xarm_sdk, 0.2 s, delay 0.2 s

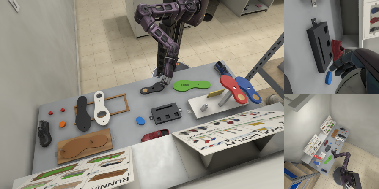R 194 -592 907, -34 -55 -77, 85 -53 0, 62, tips 13 2 104, 18 77 105, 3 76 105, -10 77 102, -23 77 91. Base. Camera 488 -1078 1640, -37 39 -84, 77 64 -4
arm.set_servo_cartesian([194.4, -592.0, 906.9, 179.8, 39.9, 58.0])
arm.set_gripper_position(653)
arm.move_thumb(12.5, 2.0, 104.5)
arm.move_index(17.5, 76.7, 105.5)
arm.move_middle(3.4, 76.3, 105.0)
arm.move_ring(-10.5, 77.3, 101.9)
arm.move_little(-22.7, 77.2, 90.9)
base.move(0.0, 0.0, 0.0)

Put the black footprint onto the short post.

arm.set_servo_cartesian([154.1, -603.8, 852.1, 180.0, 39.9, 58.2])
arm.move_thumb(12.6, 1.5, 104.7)
arm.move_middle(3.4, 76.4, 105.0)
arm.move_ring(-10.4, 77.1, 102.6)
arm.move_little(-22.9, 78.5, 90.9)
base.move(0.1, 0.2, 0.0)
